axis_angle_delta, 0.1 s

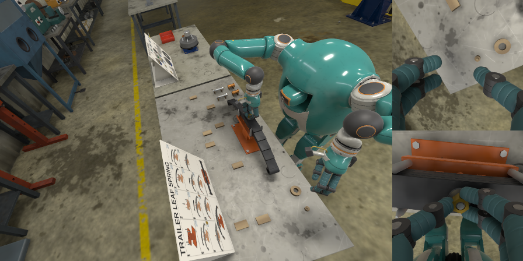R 357 -40 180, 0 0 -100, 0 -100 0, 5, tips 0 -11 144, 12 11 146, -12 11 146. L 388 372 254, 28 13 -95, -64 -71 -28, 35, tips 0 27 146, 12 -25 147, -12 -25 147. Base. Camera 748 468 864, -13 -63 -77, -91 38 -17

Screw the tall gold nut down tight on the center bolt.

right position: 0.0 0.0 0.1; rotation: 0.01 -0.01 -1.00 28.0; gripper: 0.0; thumb: 0.0 1.4 -0.6; index: 0.0 -1.0 -0.4; middle: 0.0 -1.3 -0.5
left position: 0.0 0.0 0.0; gripper: 3.5; thumb: 0.0 -0.1 0.0; index: 0.0 0.1 0.0; middle: 0.0 0.0 0.0
base: 0.0 0.0 0.0
